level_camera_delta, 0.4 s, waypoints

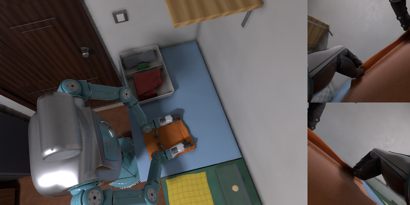R 138 1214 187, 76 59 26, 56 -81 19, 3, tips 16 36 125, 22 53 126, 4 55 128. L 77 1215 361, 77 59 26, -55 81 -19, 0, tips 15 -37 125, 22 -51 126, 4 -52 127. Base. Camera 2044, -7 93 37, 100 7 0

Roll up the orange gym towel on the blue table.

R497496498500501501497t503528488i496478491m500487493 L495496501500499501499t504472488i497521491m501511494 B500500500
